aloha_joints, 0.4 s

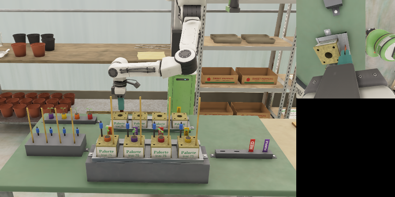R joints 1 65 100 95 -64 -83 -11, 576 -358 86, 0 0 -100, -100 -2 0, 2. Torso joints 584. Base. Camera 1905 -155 738, -91 -4 -41, -5 100 0
[0.018, 1.140, 1.743, 1.667, -1.123, -1.454, -0.201, 0.02, 0.584, 0.000, 0.000, 0.000]

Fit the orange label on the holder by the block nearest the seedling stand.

[0.017, 1.138, 1.745, 1.668, -1.121, -1.453, -0.201, 0.23, 0.584, 0.000, 0.000, 0.000]
